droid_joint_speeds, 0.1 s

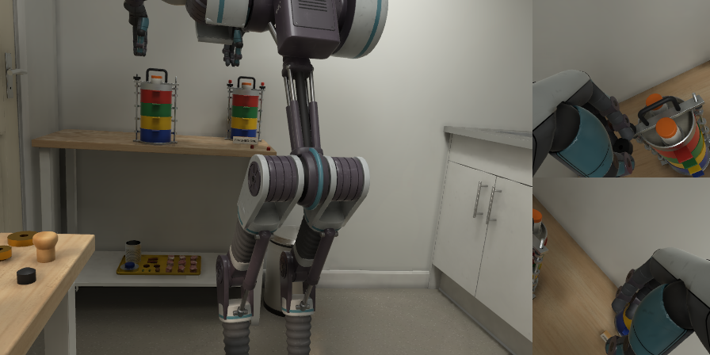R joints 125 36 -85 126 -115 87 -102, 611 21 1119, 0 0 -100, 98 21 0, 35, tips 21 31 153, 34 86 155, 9 86 154. L joints 13 113 18 126 80 -53 53, 621 371 1128, 0 0 -100, -100 0 0, 16, tips 21 -38 153, 34 -73 155, 8 -76 154. Torso joints 442. Base. Camera -1094 407 1023, 93 -30 -20, -29 -95 7

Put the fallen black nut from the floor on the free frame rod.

[0.00, 0.01, 0.00, 0.01, 0.00, 0.00, 0.01, 0.71, 0.000, 0.000, 0.000, 0.000, 0.000, 0.000, 0.000, 0.000, 0.000, -0.54, 0.60, 0.40, -0.05, -0.08, 0.29, 0.57, 0.99, 0.000, 0.000, 0.000, 0.000, 0.000, 0.000, 0.000, 0.000, 0.000, 0.000, 0.000, 0.000, 0.00]
